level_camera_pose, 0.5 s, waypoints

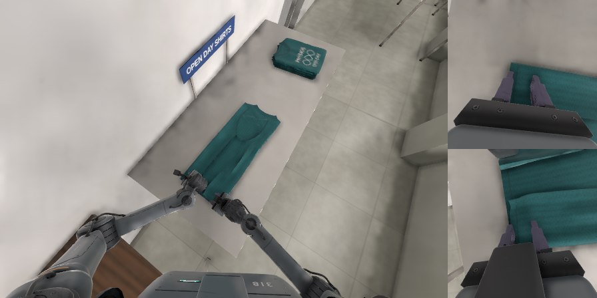R -47 857 50, -43 86 28, 58 2 82, 37. L -201 857 161, -41 87 28, 58 2 81, 37. Base. Head 2 69. Camera 1679, 0 93 36, 100 0 0
R488714263457586528558502582037 L450714290459587528558502581037 B500500500 E500500

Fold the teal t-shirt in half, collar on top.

R489715263459587528557501582023 L450715291459587528558501582027
